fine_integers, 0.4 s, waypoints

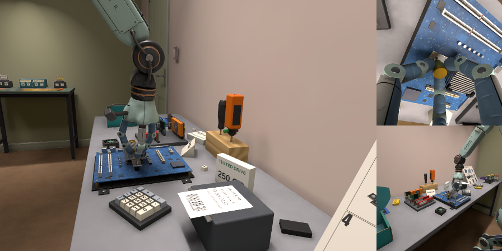R 362 72 77, -10 14 -99, 0 99 14, 17, tips 0 -16 146, 15 8 146, -14 9 146. Base. Camera 293 -525 303, 33 91 -25, 94 -33 4
36218,7247,7742,135,-30381,-2131,1660,0,-1588,14613,1457,790,14586,-1403,858,14581,0,0,0

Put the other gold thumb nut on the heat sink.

36129,7069,7590,88,-30389,-2139,195,0,-871,14316,610,218,14167,-516,303,14108,-4,4,0
